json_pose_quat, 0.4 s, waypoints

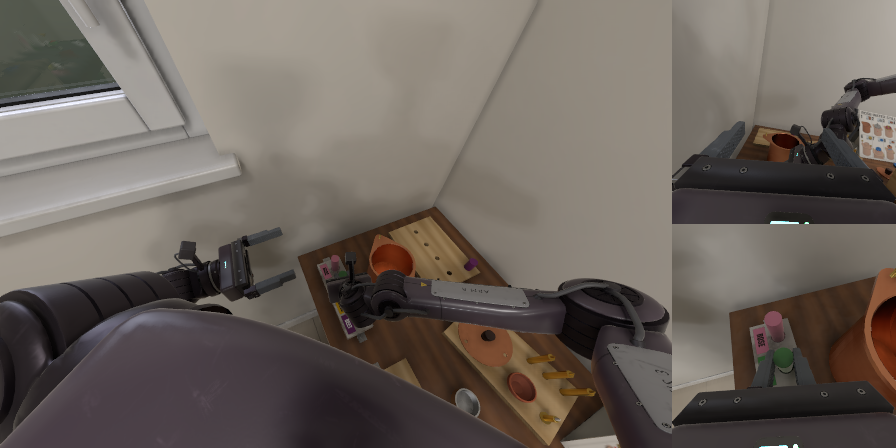R 383 126 70, 53 39 -75, 59 -81 0, 24. L 290 231 286, 73 -69 4, -69 -72 11, 110. Base. Camera 120 31 697, 55 24 -80, 41 -91 0
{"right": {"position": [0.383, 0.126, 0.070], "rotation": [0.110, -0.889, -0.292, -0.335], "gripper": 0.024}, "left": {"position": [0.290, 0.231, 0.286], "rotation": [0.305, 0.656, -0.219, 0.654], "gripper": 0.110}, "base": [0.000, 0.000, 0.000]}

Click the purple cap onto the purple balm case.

{"right": {"position": [0.384, 0.126, 0.072], "rotation": [0.109, -0.890, -0.293, -0.333], "gripper": 0.035}, "left": {"position": [0.291, 0.231, 0.285], "rotation": [0.305, 0.657, -0.219, 0.654]}}
